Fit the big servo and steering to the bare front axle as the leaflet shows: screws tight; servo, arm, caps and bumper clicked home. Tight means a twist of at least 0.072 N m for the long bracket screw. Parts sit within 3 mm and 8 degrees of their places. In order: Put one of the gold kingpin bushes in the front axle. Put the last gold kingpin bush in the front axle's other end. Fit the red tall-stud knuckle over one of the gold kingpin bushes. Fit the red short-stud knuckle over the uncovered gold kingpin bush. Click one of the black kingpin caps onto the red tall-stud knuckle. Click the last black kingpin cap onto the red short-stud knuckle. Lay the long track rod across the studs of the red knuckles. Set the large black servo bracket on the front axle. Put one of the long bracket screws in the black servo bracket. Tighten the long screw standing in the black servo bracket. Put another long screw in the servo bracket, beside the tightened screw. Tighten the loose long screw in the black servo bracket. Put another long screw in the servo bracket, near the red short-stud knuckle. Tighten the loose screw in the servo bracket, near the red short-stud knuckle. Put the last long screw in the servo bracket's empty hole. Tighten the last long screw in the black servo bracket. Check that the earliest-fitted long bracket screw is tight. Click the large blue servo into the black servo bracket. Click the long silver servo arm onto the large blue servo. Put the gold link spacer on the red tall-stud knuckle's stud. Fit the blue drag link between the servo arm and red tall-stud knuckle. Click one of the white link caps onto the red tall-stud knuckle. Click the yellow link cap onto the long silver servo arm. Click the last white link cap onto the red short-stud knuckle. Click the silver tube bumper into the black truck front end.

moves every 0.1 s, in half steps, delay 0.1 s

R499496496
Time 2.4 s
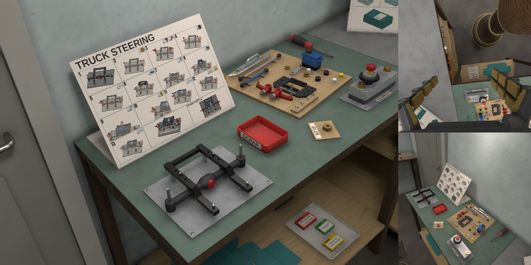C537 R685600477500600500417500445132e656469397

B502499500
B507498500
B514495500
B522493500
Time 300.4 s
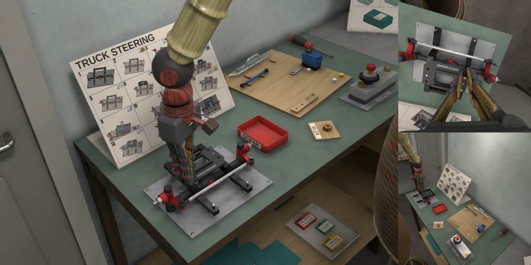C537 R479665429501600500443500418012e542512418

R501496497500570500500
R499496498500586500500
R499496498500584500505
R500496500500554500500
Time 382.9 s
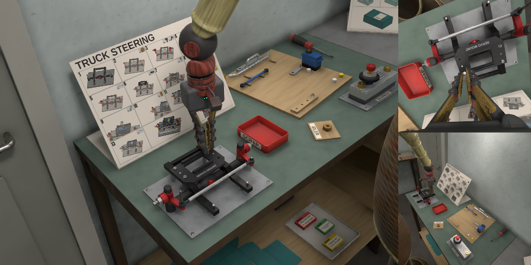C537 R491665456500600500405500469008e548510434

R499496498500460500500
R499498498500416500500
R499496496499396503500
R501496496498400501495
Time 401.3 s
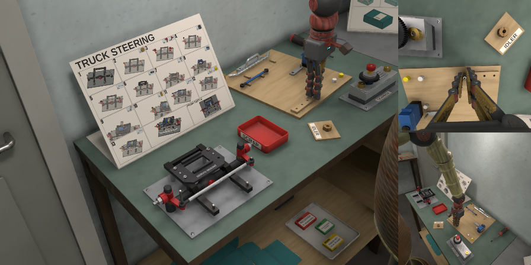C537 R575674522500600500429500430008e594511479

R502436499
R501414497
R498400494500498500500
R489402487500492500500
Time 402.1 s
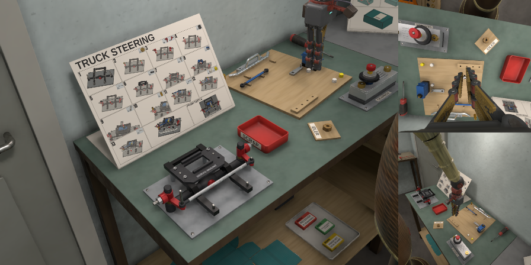C537 R570646517500600501438500422008e598491463

R451494450500462500500
R452496448498462501500
R453496450498460501500
R455498449499460503500
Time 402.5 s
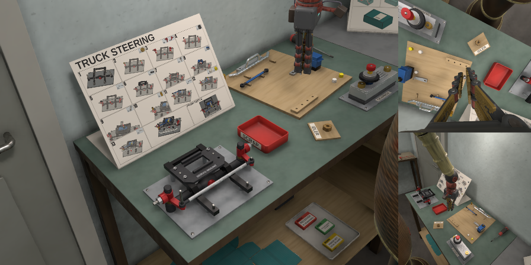C537 R560644507500600500461501408008e593489457

R455498449501462502500
R453498450500462500500
R453496452498462501500
R453496452498462501500
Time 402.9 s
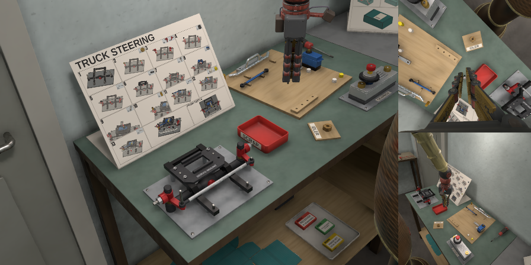C537 R549644497501600501489501401008e587488451

R453496452499462503500
R455498449499462503500
R455498449499462503500
R453498452500462500500
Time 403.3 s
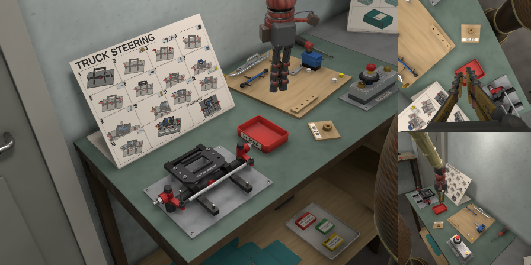C537 R538644486500600501517500401008e582488446

R453496452500462500500
R453496452498460501500
R453496452499460503500
R453496452499462503500
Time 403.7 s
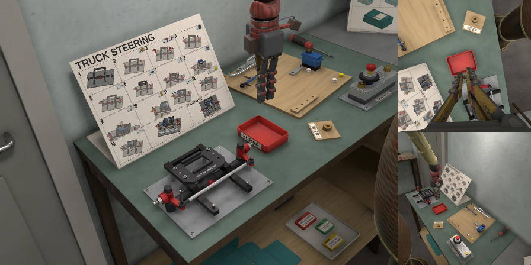C537 R528644476501600501544500410008e576489441

R455496449498462501500
R455496449498462501500
R453498450499462503500
R453498452499462503500
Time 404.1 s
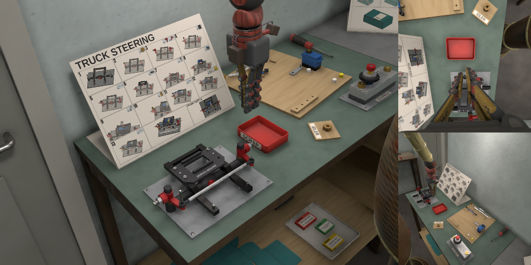C537 R517644466501600500568500426008e571490436

R453500452500462500500
R455506451500462500500
R456516453498464501500
R460526458499466503500
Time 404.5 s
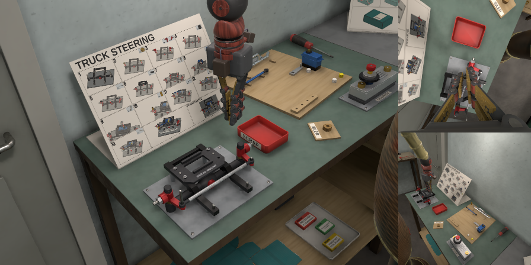C537 R506645455501600501586500448008e565492430

R469538468499474503500
R482546476499484503500
R494540487501492502500
R501530496
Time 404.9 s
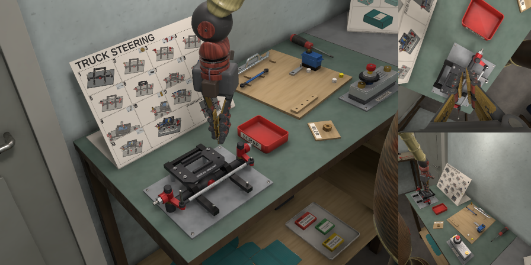C537 R499654448500600500594500466008e557499428

R503516501
R504510501498500501500
hold
R504500499
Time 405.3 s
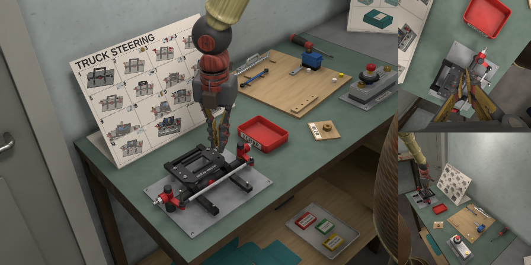C537 R498659448500600500594500467008e554502429

hold
hold
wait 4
R504496501
hold
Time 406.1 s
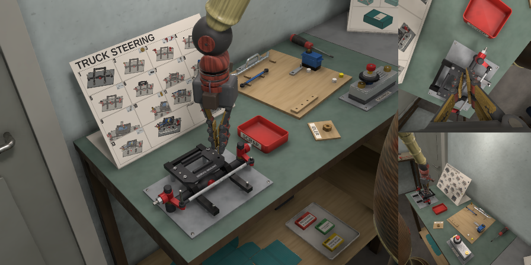C537 R498659448500600500594500467008e554502429

hold
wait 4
R502498499
R502502499501500497500
R502506499
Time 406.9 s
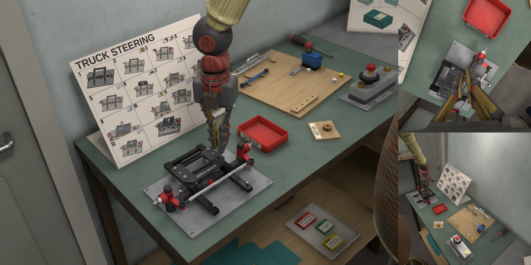C537 R499659448500600500594500467008e554503429

R502508499501500497500
R502508499501500497500
R502508499
R502508499
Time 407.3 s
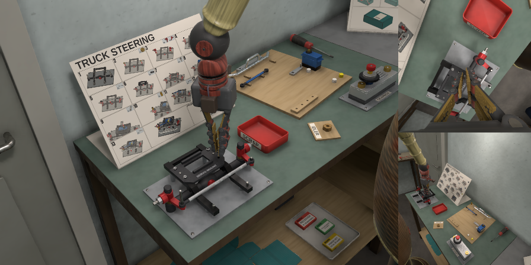C537 R498662448502600501594498467008e552505429

R504508499
R504508499
R504508499
R502506499
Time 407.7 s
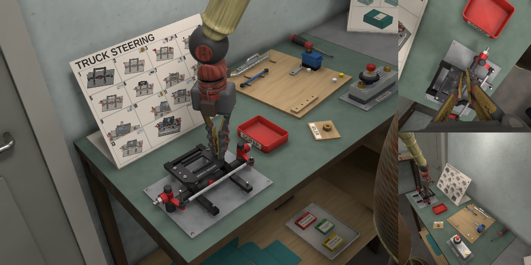C537 R498664448503600501594498467008e551506429

R502506499
R502496499
hold
hold
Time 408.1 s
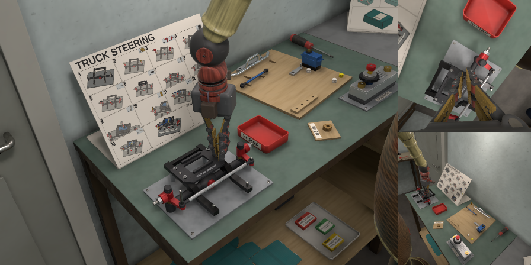C537 R498665448502600501594498467008e550507430

hold
hold
hold
R506496498499548504500
R507496496500598506500
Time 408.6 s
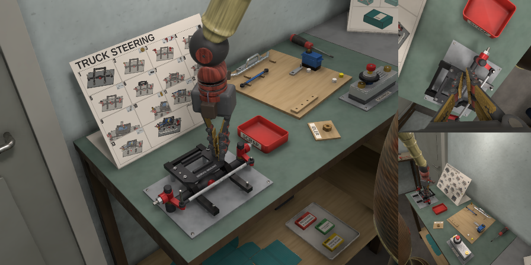C537 R498665448502600501593498464008e551507430

R507496496501618504500
R506496494501612502505
R505496494500572500500
R501496497500520500500
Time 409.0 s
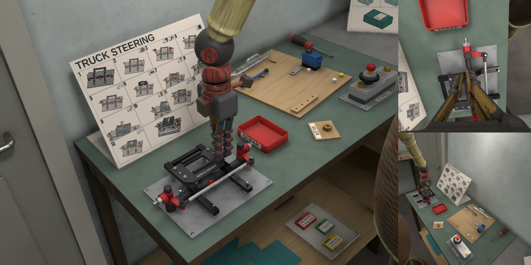C537 R499665447500600500546500411008e552506429

R501496502500458500500
R499496504498410501500
R501496504498388501500
R499496504500386500500
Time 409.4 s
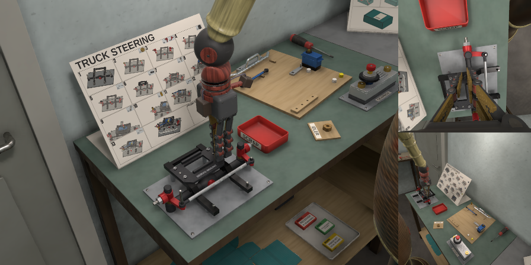C537 R499665447500600500563500422013e552506430

R499496503500386500500
R496496501500386500500
R496496499500386500500
R497498497500386500500
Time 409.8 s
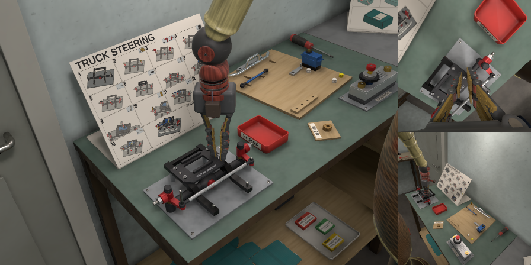C537 R498665448500600500600500494013e551507430

R497498497498384501500
R497496497498392501495
R499496498501432502500
R502496499501484502500
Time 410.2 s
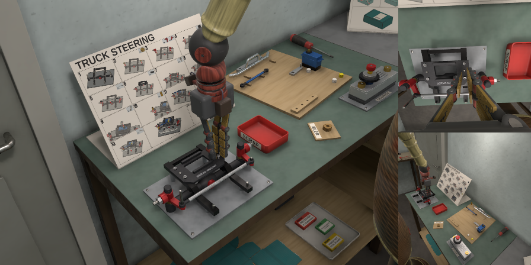C537 R496665448500600500572500569013e550507430

R506496500500544500500
R507496502500588500500
R509494501500608500500
R509494501500614500497
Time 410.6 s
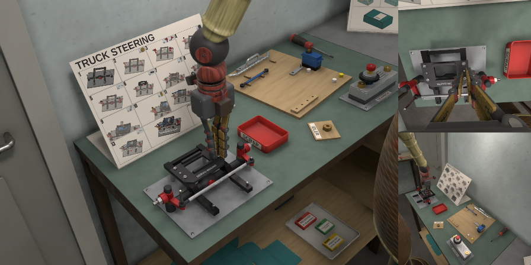C537 R497665448500600500585500552008e551507430

R510494499500614500500
R510494497502614499500
R509494495502614499500
R507494496500614500500
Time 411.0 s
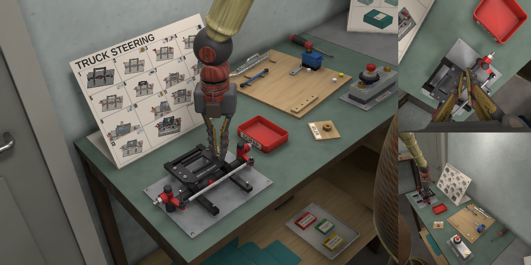C537 R498665448500600500596500473008e551506430

R506496494498614501500
R505496494498608501505
R503494495500570500500
R501494497500520500500
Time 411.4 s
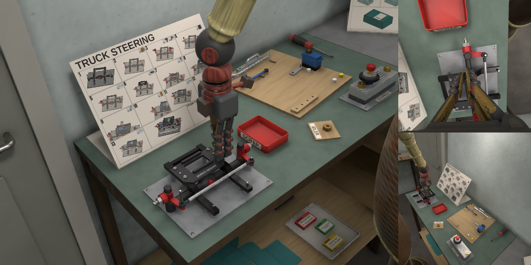C537 R499665447500600500546500411007e552506429

R500494500498458501500
R499496504498410501500
R500498506500388500500
R499496504500384500500
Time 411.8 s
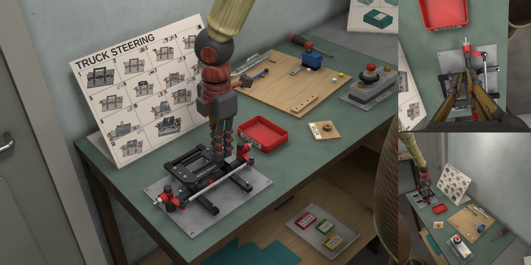C537 R499665447500600500563500422013e552506430

R498496501500386500500
R496496501500386500500
R496496499500386500500
R496496499500386500500
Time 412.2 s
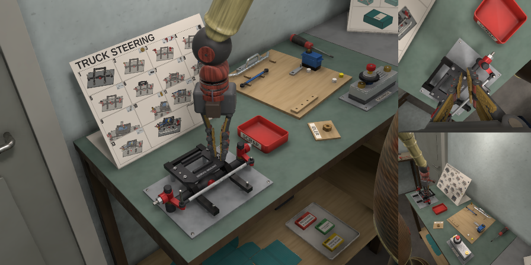C537 R498665448500600500600500494013e551507430

R497498497498386501500
R499496496498392501495
R501496497500432500500
R502496499501482502500
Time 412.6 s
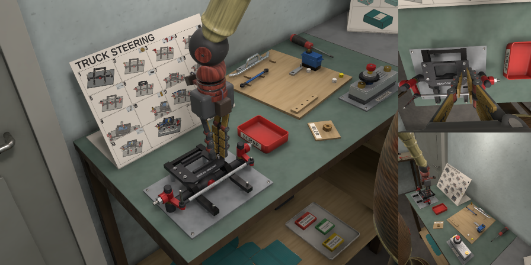C537 R497665448500600500572500569013e551507430

R504498501501542502500
R507496502500588500500
R509496501500610500500
R509496501500614500500
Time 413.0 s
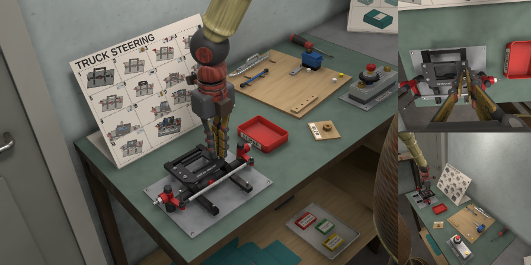C537 R497665448500600500585500553008e551507430

R510496499500614500500
R510496497500614500500
R509496495502614499500
R506496494500614500500
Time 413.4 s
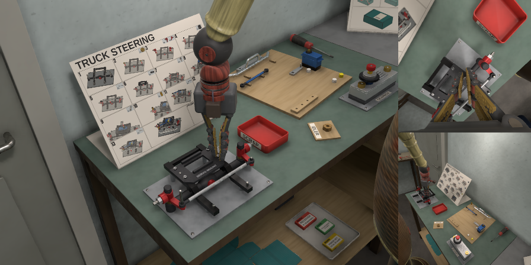C537 R499665448499600500593501463008e552506430

R506496494500614500500
R504496492500606500505
R503496495500568500500
R501496497498528501500
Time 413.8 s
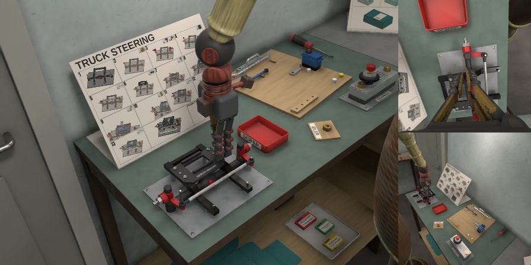C537 R499665447500600501546501411008e552506429

hold
hold
hold
hold
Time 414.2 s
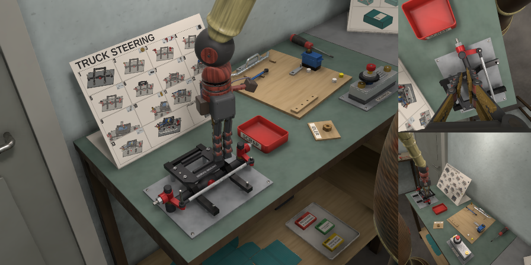C537 R499665447500600500535500406013e552506429

hold
hold
R503496501500452500500
R501494504500406500500
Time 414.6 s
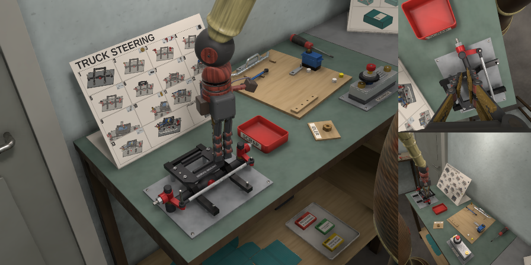C537 R499665447500600500535500406013e552506429

R499494504500386500500
R497496505500386500500
R497498503500386500500
R496496501500386500500
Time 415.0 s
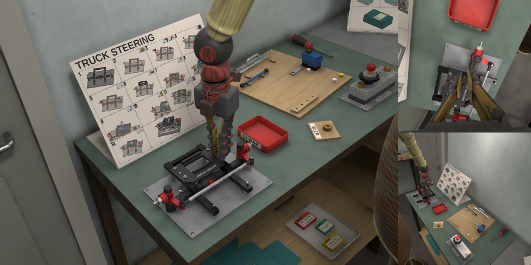C537 R499665448500600500589500455013e552506430

R496496499500386500500
R497496497498386501500
R497498497498386501500
R497496497501394502495
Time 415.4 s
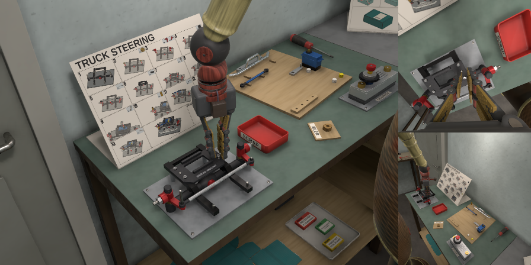C537 R497665448500600500593500536013e551507430

R499496498501432502500
R504496499500482500500
R506496500500542500500
R507496502500588500500
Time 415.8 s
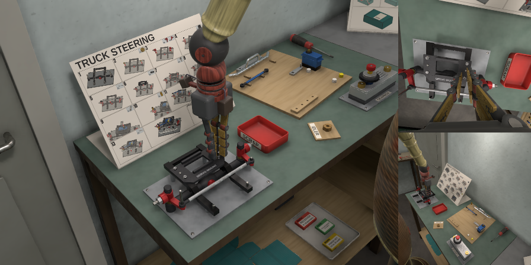C537 R497665447500600500566500575013e551507430

R509496501500610500500
R509496501500614500500
R510496499500614500497
R510496499502614499500
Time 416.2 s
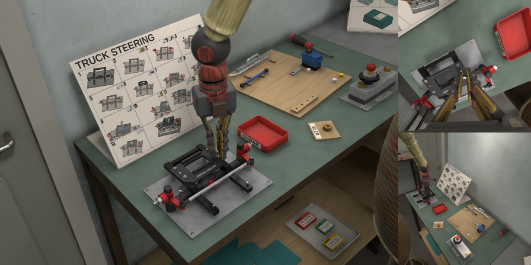C537 R498665448500600500599500514008e551507430

R510496497502614499500
R509496495500614500500
R506496494500614500500
R506496494500606500505
